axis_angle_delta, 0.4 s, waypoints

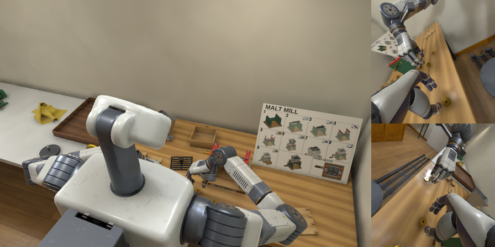R 458 -18 794, 0 0 -100, 0 100 0, 37, tips 15 21 125, 23 73 126, 6 73 125, -10 41 66, -21 39 59. L 395 159 788, 1 -1 -100, -32 95 -1, 37, tips 15 -21 124, 23 -73 125, 6 -73 125, -10 -40 66, -21 -39 59. Base. Camera -289 -301 1780, 71 31 -63, 38 -92 -3

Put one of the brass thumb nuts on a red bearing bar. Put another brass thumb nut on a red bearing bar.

right position: -0.1 0.0 -3.0; rotation: -0.69 0.10 -0.72 0.3; gripper: 3.7; thumb: 0.0 0.0 0.0; index: 0.0 0.0 0.0; middle: 0.0 0.0 0.0; ring: 0.0 0.0 0.0; little: 0.0 0.0 0.0
left position: -1.3 1.1 -2.3; rotation: 0.31 0.00 0.95 1.1; gripper: 3.8; thumb: 0.0 0.0 0.0; ring: 0.0 0.0 0.0; little: 0.0 0.0 0.0
base: 0.0 0.0 0.0
